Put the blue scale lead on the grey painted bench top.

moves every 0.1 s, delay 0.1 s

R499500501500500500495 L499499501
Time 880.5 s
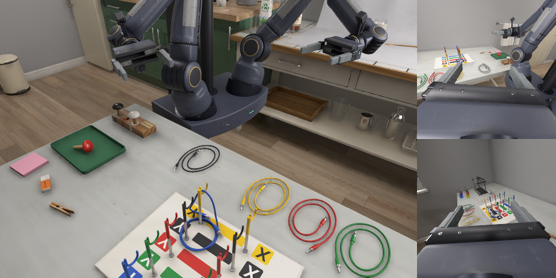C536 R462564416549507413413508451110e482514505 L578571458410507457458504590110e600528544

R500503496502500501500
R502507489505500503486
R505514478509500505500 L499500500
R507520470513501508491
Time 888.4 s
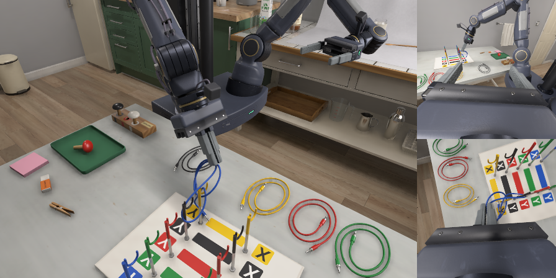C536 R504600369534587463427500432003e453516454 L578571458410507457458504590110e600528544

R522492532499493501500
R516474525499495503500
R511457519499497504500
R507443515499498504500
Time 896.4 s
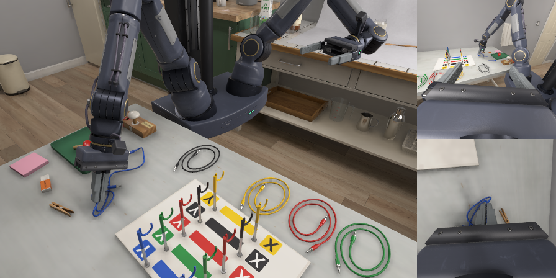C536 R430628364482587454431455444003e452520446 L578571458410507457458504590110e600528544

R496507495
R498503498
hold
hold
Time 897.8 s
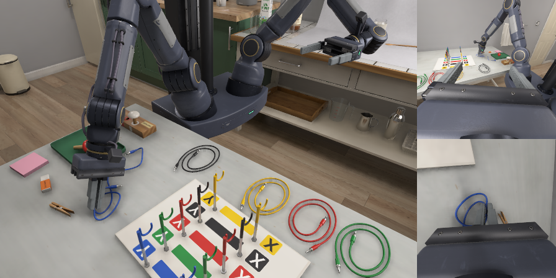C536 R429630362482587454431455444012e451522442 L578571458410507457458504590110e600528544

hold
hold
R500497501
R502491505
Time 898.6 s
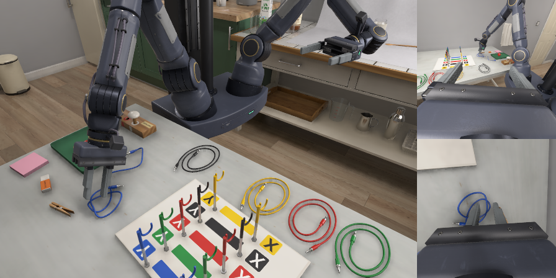C536 R430622366482587453431455444030e452519448 L578571458410507457458504590110e600528544

R506458516
R505457514
R504461511
R503469508
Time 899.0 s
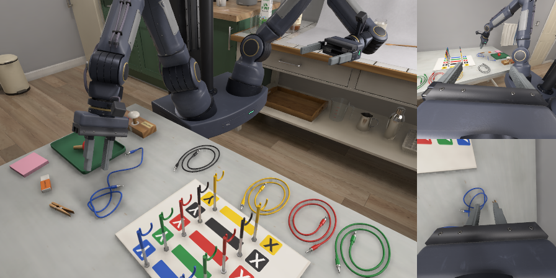C536 R433605372482587453431455444030e453514464 L578571458410507457458504590110e600528544

R501480505
R500491502
hold
hold
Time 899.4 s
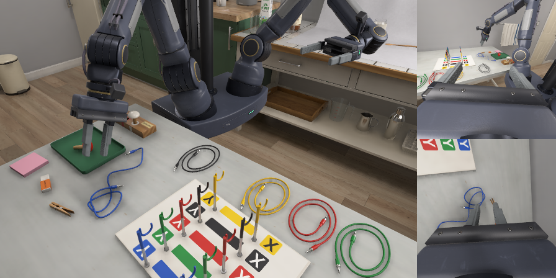C536 R434598374482587454431455444030e454513471 L578571458410507457458504590110e600528544

hold
R507501503500499498500
R517504504500499496500
R531507505501498494500
R543510506502497492500
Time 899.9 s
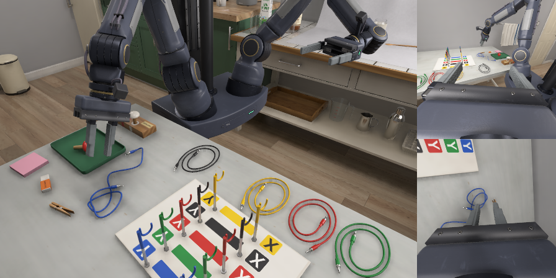C536 R437599374484587454430457443030e453513471 L578571458410507457458504590110e600528544

R550512508502496490500
R552513509502496489500
R553513509502497489500
R556513509502496489500
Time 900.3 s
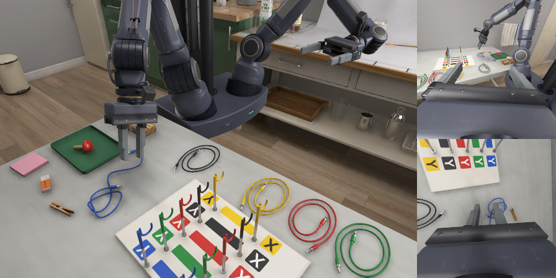C536 R456604377498590456428468438030e453513471 L578571458410507457458504590110e600528544

R555513509502496489500
R554512508502496489500
R554512509502496488500
R554512509502496488500
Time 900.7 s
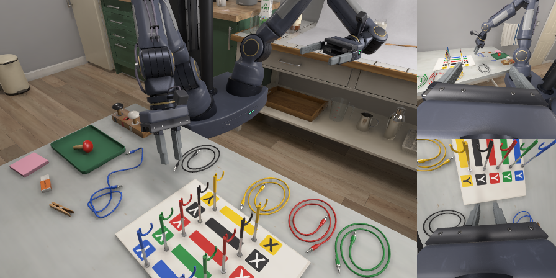C536 R479610381514590459427481434030e452513468 L578571458410507457458504590110e600528544

R554513509502496489500
R553513507502497490500
R545517503502497491500
R535521499501498493500
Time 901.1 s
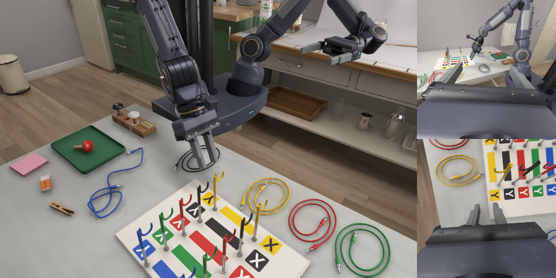C536 R501615385530588463429495430030e453515459 L578571458410507457458504590110e600528544

R524525493
R517528491
R511525490e516509471
R506520491e515508477
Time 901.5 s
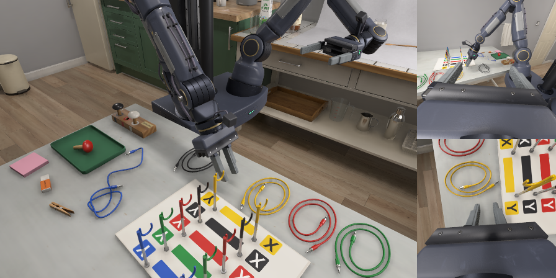C536 R513626383535587465430500429030e457519445 L578571458410507457457504590110e600528544

R501513491500499500500e508507484
R496509491500498500500e501507488
R492504492500497500500e495506492
R490500491499497499500e490505495 L499499501
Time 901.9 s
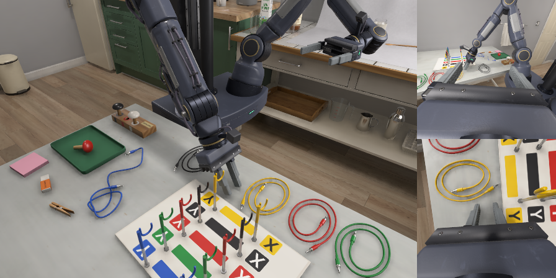C536 R515633379536587466431500428030e461522438 L578571458410507457458504590110e600528544

R488499491499497499500
R487500491500496500500
R483500487500497501500
R480500484499498501500
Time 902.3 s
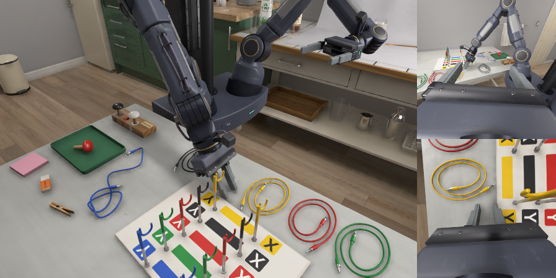C536 R512633377539587469436501423027e457524436 L579571459410507457457504590110e600528544

R476500480498498501500
R473500477497499502500
R478500480497498502500
R487500487497498501500 L500499501
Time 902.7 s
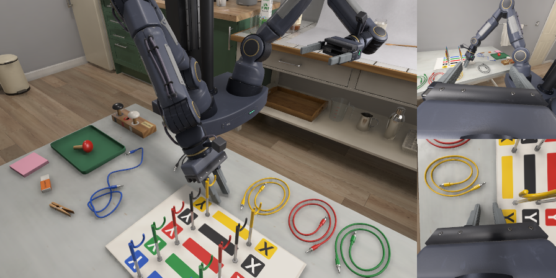C536 R506633372541587472440503420028e452526435 L578571458410507458458504591110e600528544

R489500489
hold
hold
hold
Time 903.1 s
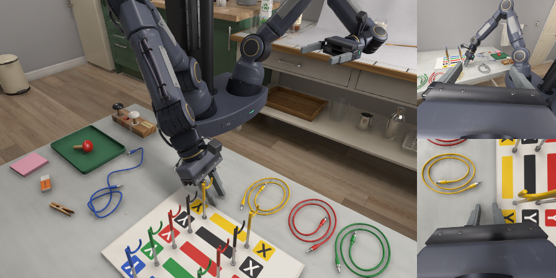C536 R505633371542587473442503418026e451527434 L579571459410507457457504590110e600528544

R495499496497501502500
R498496502497501502506
R500490510
R500481518498501501510
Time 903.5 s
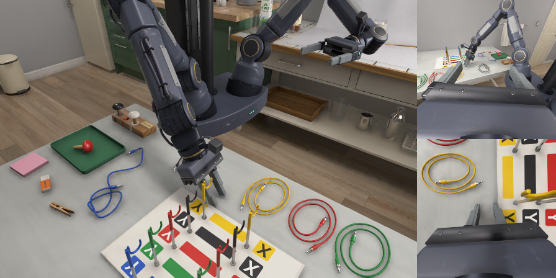C536 R505633372541587472442501419030e451526435 L578571458410507457458504590110e600528544

R496469521
R491462520500500500507 L500500502
R488458519
R488457519500500500506
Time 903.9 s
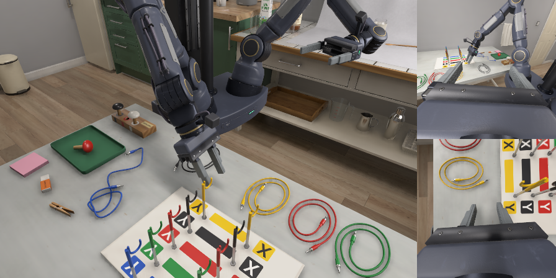C536 R502620380541586471442500419046e452519448 L578571458410507457458504590110e600528544

R488459518
R489464516500500500503
R491472512 L500499501
R494481508
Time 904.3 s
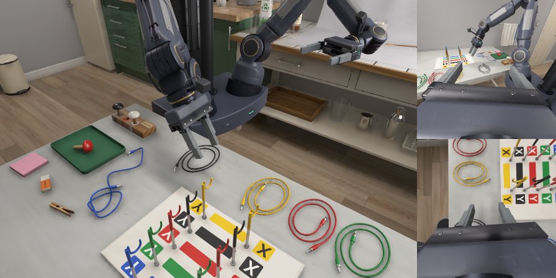C536 R498603386541586470441500419055e454513467 L578571458410507457458504590110e600528544

R497490504
hold
hold
hold
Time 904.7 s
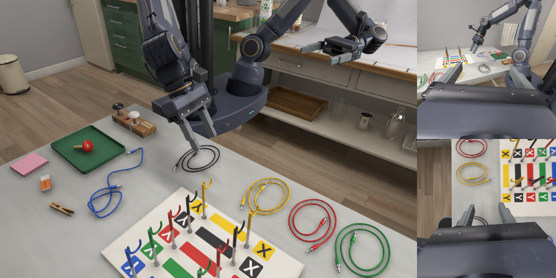C536 R497600388541586470441500419055e455512472 L578571458410507457458504590110e600528544

hold
hold
hold
hold
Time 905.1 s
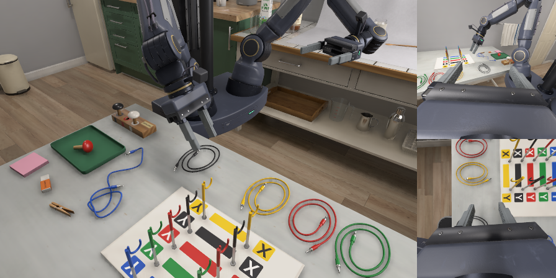C536 R497600388541586470441500419055e455512472 L578571458410507457458504590110e600528544

hold
hold
hold
hold
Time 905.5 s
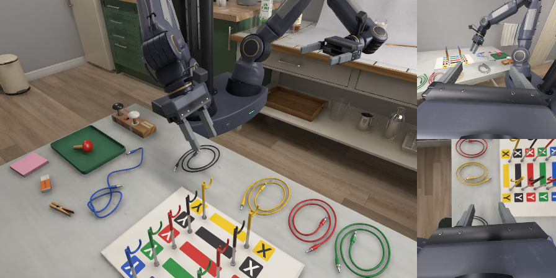C536 R497600388541586470441500419055e455512472 L578571458410507457458504590110e600528544

done
